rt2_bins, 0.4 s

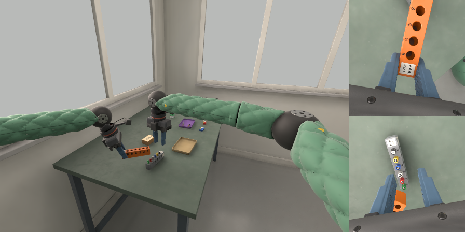R 813 215 128, -1 -1 -100, -36 -93 1, 34. L 723 359 98, 16 -30 -94, -90 -45 -1, 23. Camera 154 24 543, 91 16 -38, 18 -98 0

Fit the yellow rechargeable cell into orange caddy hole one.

0 136 139 104 128 128 128 177 121 128 129 128 128 121 255
